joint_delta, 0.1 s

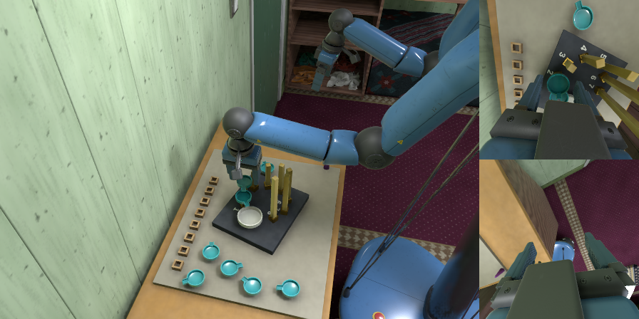R joints -2 10 103 0 -103 2, 523 -200 153, 17 0 -98, 0 -100 0, 94. L joints 15 22 79 10 -102 -93, 561 307 117, 3 -17 -99, -98 -18 0, 60. Torso joints 830. Camera 175 1003 935, 36 -63 -69, -88 -47 -3

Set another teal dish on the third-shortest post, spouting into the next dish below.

L481500548495453525500
